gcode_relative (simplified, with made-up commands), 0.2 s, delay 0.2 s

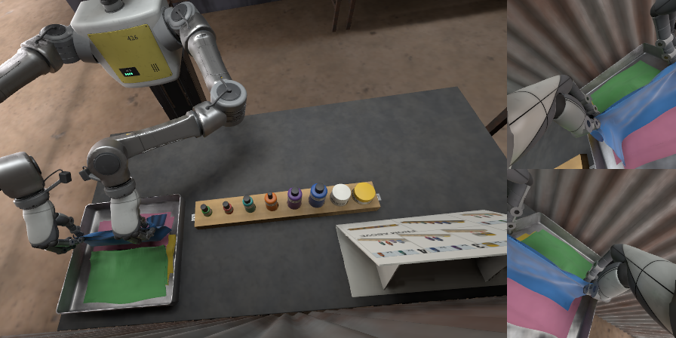R 768 -106 127, -3 0 -100, 100 0 -3, 0, tips 17 41 134, 25 55 135, 7 58 136, -11 51 132. L 769 84 127, -3 0 -100, -100 0 3, 0, tips 16 -34 134, 24 -49 134, 8 -52 136, -11 -51 132. Base. Camera 983 454 759, -50 -7 -86, 8 99 -12

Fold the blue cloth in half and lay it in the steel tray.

T1 G91 G1 X12.9 Y-0.3 Z-12.6 A-0.2 B0.6 C0.0 S0.0
T2 G91 G1 X12.9 Y0.0 Z-11.8 A0.2 B0.9 C0.0 S0.0
